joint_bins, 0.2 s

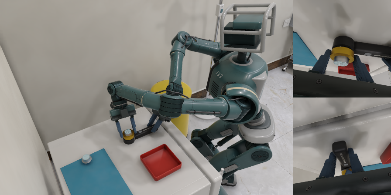R joints 116 -19 -109 84 -97 51 -108, 409 248 24, 45 37 -82, -64 77 -1, 30. L joints 112 29 -122 70 -79 110 -26, 505 323 48, -32 48 -82, -84 -55 1, 53. Torso joints 253. Base. Camera 242 1095 892, 17 -76 -62, -98 -19 -3

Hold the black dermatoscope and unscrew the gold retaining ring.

128 128 128 128 128 128 128 37 127 128 128 128 128 127 128 153 128 128 128 128
